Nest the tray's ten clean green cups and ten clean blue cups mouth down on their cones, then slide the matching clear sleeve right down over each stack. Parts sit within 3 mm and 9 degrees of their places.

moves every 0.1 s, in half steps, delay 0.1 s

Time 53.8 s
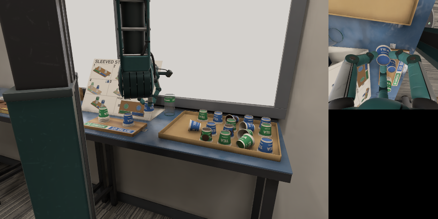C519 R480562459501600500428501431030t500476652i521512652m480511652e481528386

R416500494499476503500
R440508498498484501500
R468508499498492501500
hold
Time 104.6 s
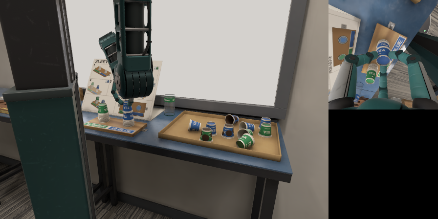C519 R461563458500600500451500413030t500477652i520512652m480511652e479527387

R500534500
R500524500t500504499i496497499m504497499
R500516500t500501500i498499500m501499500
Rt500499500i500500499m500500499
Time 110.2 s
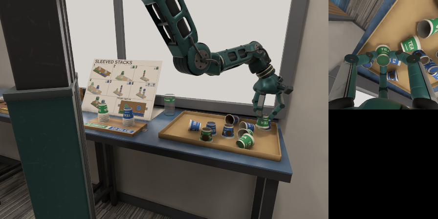C519 R594571436501600500403500523032t500475652i521512652m479512652e520515406

R400466521500478500500
R392484523501476502500
R392492523499476503500
R392494523499474503500
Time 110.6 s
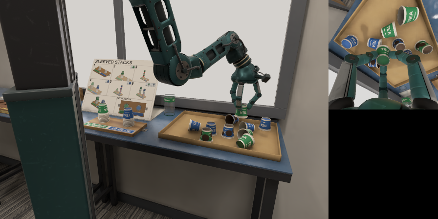C519 R571562441501600500400501506031t500476652i520512652m479512652e505522402

R390494523499472503500
R390494523499472503500
R390494523501472502500
R390494523501470502500
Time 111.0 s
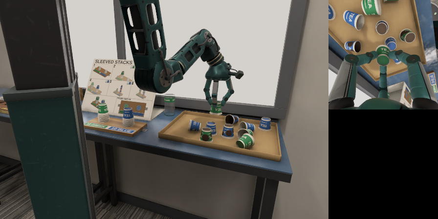C519 R547560446501600500401501486031t500476652i520512652m479512652e492526396

R390494523499468503500
R390494523499468503500
R390494523501466502500
R390494523501466502500
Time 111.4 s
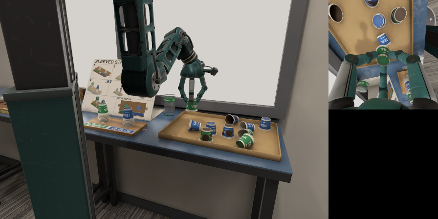C519 R527559450501600500406501466031t500476652i520512652m480512652e484527390

R390494523499466503500
R390494523499464503500
R390494523501464502500
R390494523501464502500
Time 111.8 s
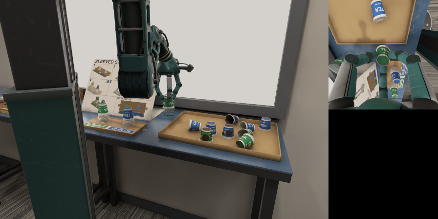C519 R500557456501600500420501440031t500476652i520512652m480512652e482528386

R391494525499464503500
R391494525499464503500
R389494524499464503500
R389492524501466502500
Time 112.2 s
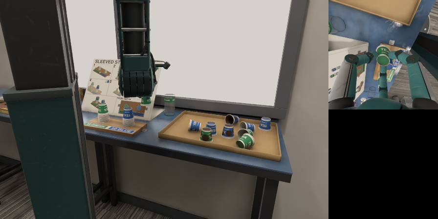C519 R477555461501600500439501421030t500476652i520511652m480512652e480527389

R389492524501466502500
R390494523499468503500
R391494525499470503500
R391496525501470502500
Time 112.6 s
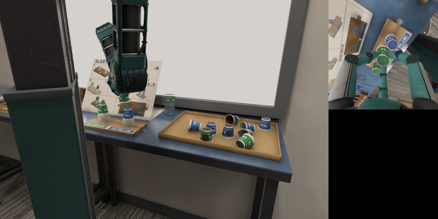C519 R453554466501600500460500409030t500476652i520511652m480512652e475526397

R395498523501472502500
R416506517499478503500
R443512512499486503500
R471510506501492502500
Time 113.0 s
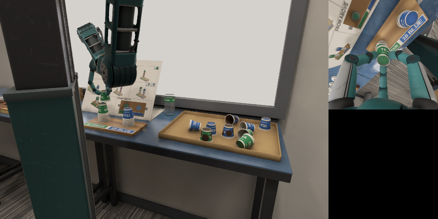C519 R433554470500600500477500403030t500476652i520511652m480512652e466524404

hold
hold
hold
R500520500
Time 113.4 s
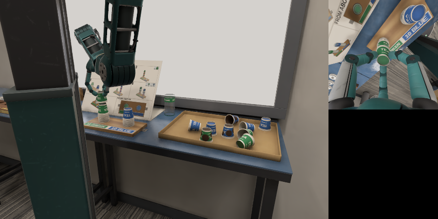C519 R431555470500600500480500402030t500476652i520511652m480512652e464523405

R500538500
R499546498
R499542498
R500532500
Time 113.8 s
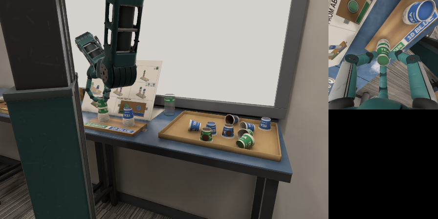C519 R431563470500600500479500402030t500476652i520511652m480512652e466524403

R500522500t500503499i497498499m503497499
R502516499t500501500i499499500m501499500
Rt500499500i500500499m499500500
Rt500499500i501500500
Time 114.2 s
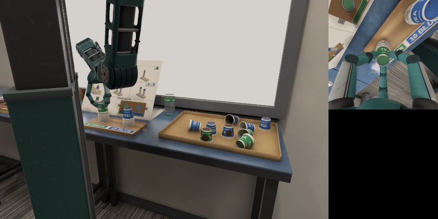C519 R431567470500600500479500402032t500475652i521512652m479512653e467524402

R500502500t500498500i501501500m499501500
Rt500498500i502501500m498501500
Rt500495500i505503500m495503500
hold
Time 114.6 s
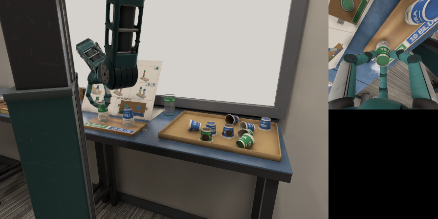C519 R431567470500600500479500402037t500473652i523513652m477513653e467524402

hold
R500476500
R504454500
R532452497499506498500
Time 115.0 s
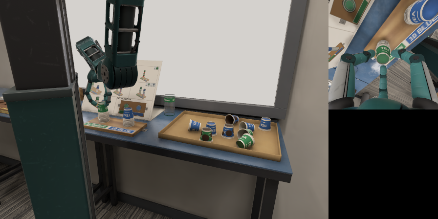C519 R431564470500600500479500402045t500469652i527515652m473516653e467524402

R566464493499512498500
R594484489500518500500
R609498488500522500500
R612506486500524500500
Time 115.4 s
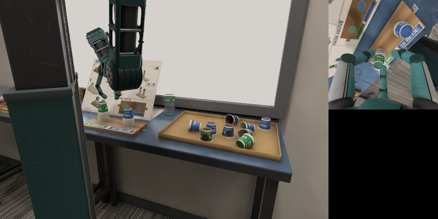C519 R446558469500600500469500405046t500469652i527515652m473516653e471525400

R611510487499524498500
R611512487499524498500
R611510487499526498500
R612510486501526497500
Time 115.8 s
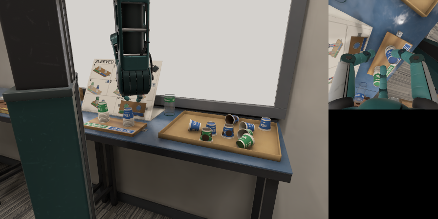C519 R471560466499600500453500412046t500469652i527515652m473516653e478527392

R613510488501526497500
R612510489500526500500
R612510489499528498500
R613512488501528497500
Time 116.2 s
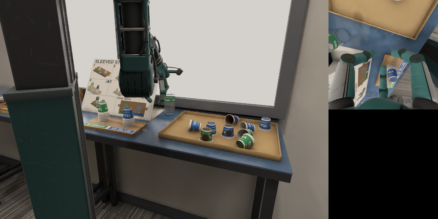C519 R495562463499600500436499423046t500469652i527515652m473516653e481527388

R612510489501526497500
R613510488499526498500
R613510488501524497500
R612510489501524497500
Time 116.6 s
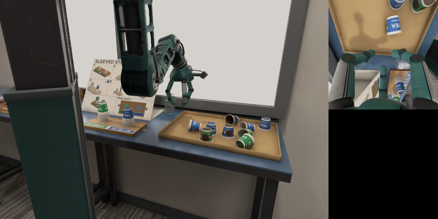C519 R520564460499600500422499438046t500469652i527515652m473516653e484527390

R612510489499524498500
R613510491499522498500
R613510488499520498500
R613510488501520497500
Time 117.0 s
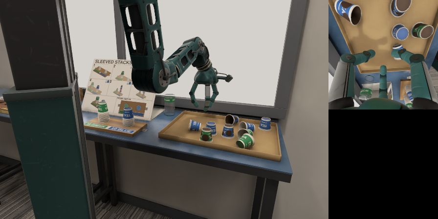C519 R544567458499600500412499452046t500469652i527515652m473516653e490526397

R614508490501520497500
R613508491499518498500
R613508491499518498500
R612510489501516497500
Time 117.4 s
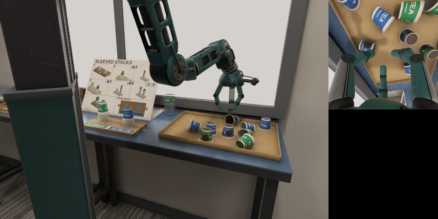C519 R568569455499600500406499465046t500469652i527515652m473516653e503522404

R613510488501516497500
R612510489499516498500
R608508491501514497500
R587510493501510497500
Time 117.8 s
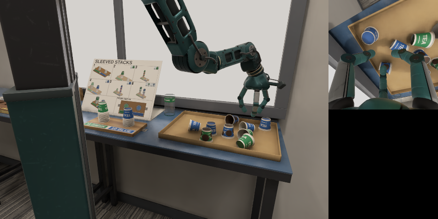C519 R593571452499600500403499477046t500469652i527515652m473516653e519514410

R562510497501508497500
R531506499
hold
hold
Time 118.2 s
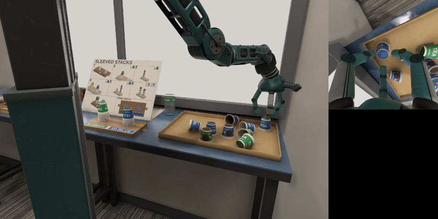C519 R604573451500600500402500481046t500469652i527515652m473516653e531505413

R499498503
R499502503
R500514500
R500526500t500502500i499499500m502499500
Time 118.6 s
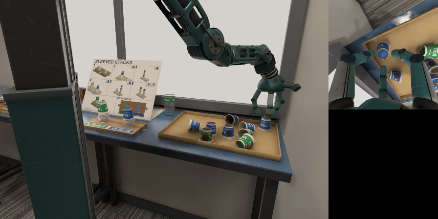C519 R604573451500600500402500481046t500469652i527515652m473516653e531505414

R500528500t500504499i496498499m505497499
R500524500t500502500i498499500m502499500
R500516500t500505500i496498500m504498500
R500508500m504498500
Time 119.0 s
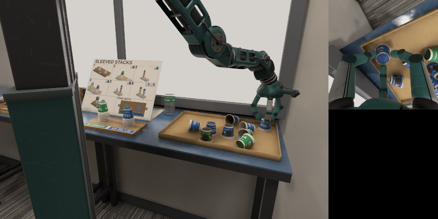C519 R604579451500600500402500481040t500472652i525514652m476514652e532504414

R500504500t500504500i496498500
R500498500t500504500i496498500m504498500
R496480500t500501499i498499499m502499499
R485458501498498501500t500504498i494497497m506496497
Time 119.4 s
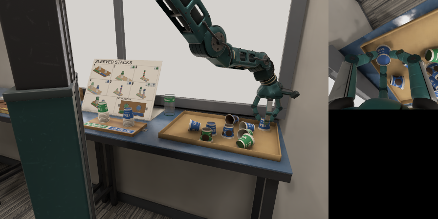C519 R604579451500600500402500481033t500476653i522513653m478512653e532503414

R458446502498496501500t500505498i493496497m507496497
R433444501500492500500
R411456503500490500500i494497498
R399472505500488500500
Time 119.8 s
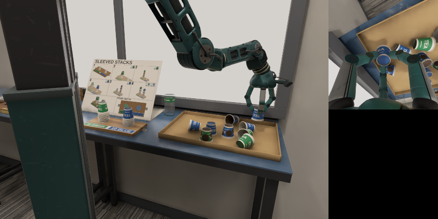C519 R593568451501600500403501477031t500476652i521512652m479512652e523512411

R395484505499488503500
R392490505499488503500
R392492505499486503500
R392492505499484503500
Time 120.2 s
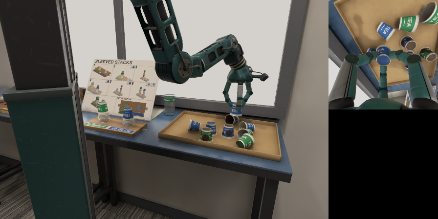C519 R570564453501600500405501468031t500476652i521512652m480512652e507521405

R393490506499484503500
R393492506498484501500
R393492506498482501500
R395492505499482503500
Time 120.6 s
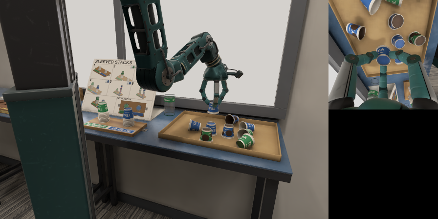C519 R547562454501600500410501457031t500476652i521512652m480512652e493525398

R394490504501482502500
R392490505501480502500
R393490506499478503500
R393492506499478503500
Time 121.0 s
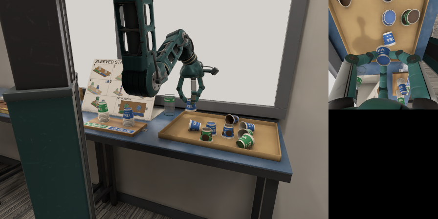C519 R524559455501600500417501444030t500476652i521512652m480511652e484527390

R393492506499476503500
R393492506499474503500
R393490506501474502500
R393490506501474502500
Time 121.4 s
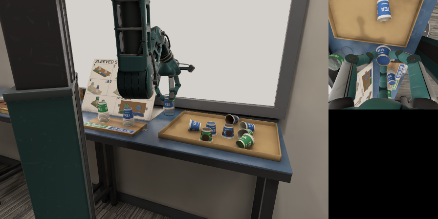C519 R501557456501600500429501430030t500476652i521512652m480511652e481528384

R393490506499474503500
R393492506499474503500
R391494507499474503500
R395496507499476503500i496497498m504497498
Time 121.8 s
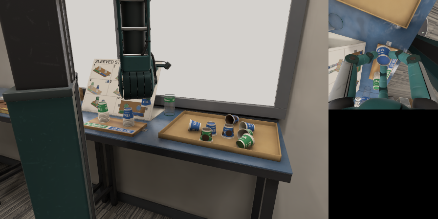C519 R481555457501600500441501419030t500476652i521512652m480511652e481528384

R415504506499480503500
R439512505501486502500
R466510504501492502500
Ri496496498m504496498
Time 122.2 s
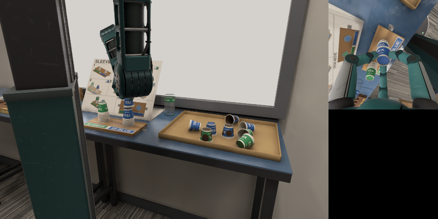C519 R461556458501600500455501411030t500476652i520512652m480511652e479527388

Ri496496498m504496498
Ri497496498m504496498
R500502500i497496498m504496498
R499518498502500499500i497496498m504496498
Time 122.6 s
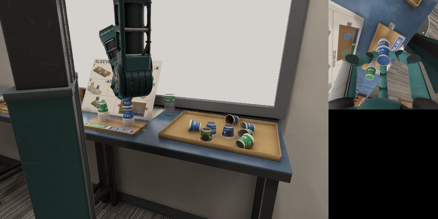C519 R461556458500600500455500411030t500476652i520512651m480511652e479527388

R499536498504500500500i497496499m503496498
R500542500504500500500t500505498i497496499m503496498
R500542500i497496499m503496498
R500534500i497496498m503496498
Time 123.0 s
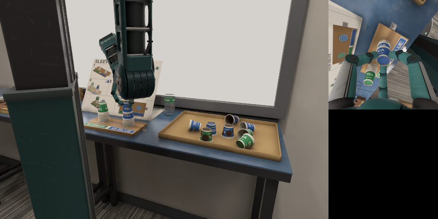C519 R461564458500600502455502411030t500477652i521512652m480511652e480528385

R499524498t500504499i497497499m503497499
R499516498t500501500i499499500m501499500
R500510500t500499500i500500501m501500500
Rt500499500i501500500m499500500
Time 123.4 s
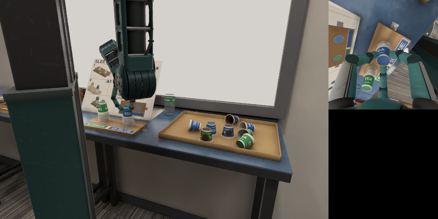C519 R461568458500600503455503411032t500476652i521512652m479512652e481528383

Rt500498500i501501500
Rt500498499i502501499m498501499
Rt500495500i504502500m496502500
Rt500495500i504503500m495503500
